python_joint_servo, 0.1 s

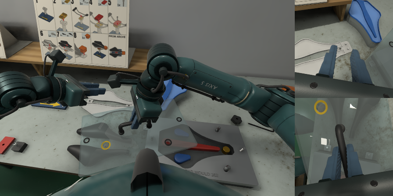R joints 66 18 -67 113 -100 93 -17, 343 38 973, -9 33 -94, 97 26 -1, 12. L joints 25 60 -27 133 -123 55 15, 452 162 1009, 62 -53 -57, -65 -76 1, 25. Torso joints 403. Base. Head 0 47. Camera 110 0 1331, 68 0 -73, 0 -100 0
right.servo_j([1.147, 0.321, -1.166, 1.973, -1.748, 1.620, -0.292])
right.gripper.move(0.012)
left.servo_j([0.438, 1.043, -0.478, 2.323, -2.144, 0.960, 0.270])
left.gripper.move(0.025)
torso.move(0.403)
base.move(0.000, 0.000, 0.000)
head.move(-0.001, 0.819)

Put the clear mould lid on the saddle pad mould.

right.servo_j([1.150, 0.321, -1.163, 1.974, -1.743, 1.622, -0.290])
right.gripper.move(0.000)
left.servo_j([0.436, 1.044, -0.478, 2.324, -2.144, 0.959, 0.270])
base.move(-0.004, -0.015, -0.087)
